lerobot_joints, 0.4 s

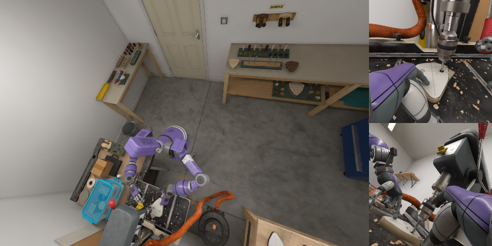R joints 60 35 -26 106 102 -36 -45, 554 -31 275, 39 73 -56, 26 50 83, 96, tips 15 -12 123, 21 106 124, 4 106 125, -13 107 122. L joints 140 62 -119 127 55 -41 107, 507 118 224, 7 -58 -81, -98 -19 5, 56, tips 15 2 124, 15 -96 125, 6 -43 74, -10 -40 66. Torso joints 418. Base. Camera 180 548 1553, -30 -31 -90, -30 93 -21
{"right_j1.pos": 60.2, "right_j2.pos": 35.5, "right_j3.pos": -26.1, "right_j4.pos": 105.7, "right_j5.pos": 101.9, "right_j6.pos": -35.8, "right_j7.pos": -45.4, "right_grip.pos": 100, "right_thumb_x.pos": 14.8, "right_thumb_y.pos": -12.5, "right_thumb_z.pos": 122.9, "right_index_x.pos": 21.0, "right_index_y.pos": 105.9, "right_index_z.pos": 123.8, "right_middle_x.pos": 4.1, "right_middle_y.pos": 106.2, "right_middle_z.pos": 125.1, "right_ring_x.pos": -12.5, "right_ring_y.pos": 106.7, "right_ring_z.pos": 121.5, "left_j1.pos": 139.8, "left_j2.pos": 62.1, "left_j3.pos": -119.2, "left_j4.pos": 126.6, "left_j5.pos": 55.2, "left_j6.pos": -40.6, "left_j7.pos": 106.7, "left_grip.pos": 59, "left_thumb_x.pos": 15.2, "left_thumb_y.pos": 1.9, "left_thumb_z.pos": 124.4, "left_index_x.pos": 15.0, "left_index_y.pos": -95.5, "left_index_z.pos": 125.3, "left_middle_x.pos": 6.2, "left_middle_y.pos": -43.3, "left_middle_z.pos": 74.4, "left_ring_x.pos": -9.8, "left_ring_y.pos": -39.8, "left_ring_z.pos": 66.3, "t1.pos": 417.9, "forward.pos": 0.0, "left.pos": 0.0, "turn_left.pos": 0.0}

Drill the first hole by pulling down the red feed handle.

{"right_j1.pos": 60.3, "right_j2.pos": 35.5, "right_j3.pos": -26.0, "right_j4.pos": 105.3, "right_j5.pos": 101.9, "right_j6.pos": -35.7, "right_j7.pos": -45.0, "right_grip.pos": 100, "right_thumb_x.pos": 14.9, "right_thumb_y.pos": -12.7, "right_thumb_z.pos": 122.5, "right_index_x.pos": 21.0, "right_index_y.pos": 105.9, "right_index_z.pos": 123.8, "right_middle_x.pos": 4.1, "right_middle_y.pos": 106.4, "right_middle_z.pos": 125.1, "right_ring_x.pos": -14.2, "right_ring_y.pos": 105.1, "right_ring_z.pos": 122.0, "left_j1.pos": 139.8, "left_j2.pos": 61.8, "left_j3.pos": -119.3, "left_j4.pos": 126.2, "left_j5.pos": 55.9, "left_j6.pos": -40.4, "left_j7.pos": 106.4, "left_grip.pos": 59, "left_thumb_x.pos": 15.4, "left_thumb_y.pos": 2.5, "left_thumb_z.pos": 124.4, "left_index_x.pos": 14.0, "left_index_y.pos": -95.9, "left_index_z.pos": 125.8, "left_middle_x.pos": 6.2, "left_middle_y.pos": -43.3, "left_middle_z.pos": 74.5, "left_ring_x.pos": -9.8, "left_ring_y.pos": -40.5, "left_ring_z.pos": 66.0, "t1.pos": 417.8, "forward.pos": -0.1, "left.pos": 0.0, "turn_left.pos": 0.0}
